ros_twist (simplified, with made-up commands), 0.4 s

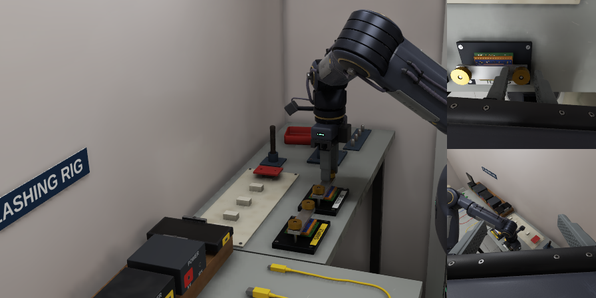R 326 -115 583, 59 70 -41, 77 -64 1, 110. L 406 100 51, -1 0 -100, -8 -100 0, 37. Camera 69 1429 619, 38 -86 -35, -92 -39 -5

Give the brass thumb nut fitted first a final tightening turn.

right_twist: {linear: {x: 0.000, y: 0.000, z: 0.000}, angular: {x: 0.00, y: 0.00, z: 0.00}}
right_gripper: {position: 0.110}
left_twist: {linear: {x: 0.000, y: 0.000, z: 0.023}, angular: {x: -0.01, y: -0.01, z: 0.01}}
left_gripper: {position: 0.037}
